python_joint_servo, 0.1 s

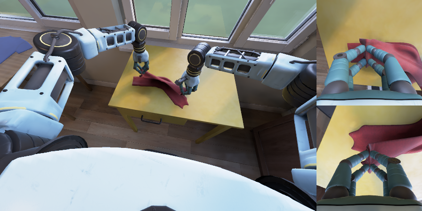R joints 91 23 -105 86 93 -76 19, 498 -71 770, -1 0 -100, 74 68 -1, 0, tips 19 -8 132, 19 8 132, -19 8 132, -19 -7 132. L joints 90 24 -107 55 99 -76 129, 606 202 770, 0 0 -100, 16 -99 0, 0, tips 18 0 131, 19 -15 131, -19 -13 131, -19 3 131. Torso joints 579. Base. Camera 119 13 1261, 46 9 -88, 19 -98 0
right.servo_j([1.596, 0.403, -1.835, 1.494, 1.616, -1.320, 0.340])
right.gripper.move(0.000)
right.move_thumb(0.019, -0.008, 0.132)
right.move_index(0.019, 0.008, 0.132)
right.move_middle(-0.019, 0.008, 0.132)
right.move_ring(-0.019, -0.007, 0.132)
left.servo_j([1.571, 0.423, -1.861, 0.963, 1.735, -1.329, 2.256])
left.gripper.move(0.000)
left.move_thumb(0.018, 0.000, 0.131)
left.move_index(0.019, -0.015, 0.131)
left.move_middle(-0.019, -0.013, 0.131)
left.move_ring(-0.019, 0.003, 0.131)
torso.move(0.579)
base.move(0.000, 0.000, 0.000)

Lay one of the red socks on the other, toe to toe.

right.servo_j([1.569, 0.397, -1.875, 1.546, 1.574, -1.263, 0.401])
right.gripper.move(0.001)
right.move_thumb(0.019, 0.020, 0.115)
right.move_index(0.019, -0.028, 0.105)
right.move_middle(-0.019, -0.029, 0.104)
right.move_ring(-0.019, 0.030, 0.104)
left.servo_j([1.544, 0.492, -1.879, 1.078, 1.702, -1.273, 2.310])
left.move_thumb(0.018, -0.023, 0.115)
left.move_index(0.019, 0.021, 0.108)
left.move_middle(-0.019, 0.022, 0.108)
left.move_ring(-0.019, -0.030, 0.105)
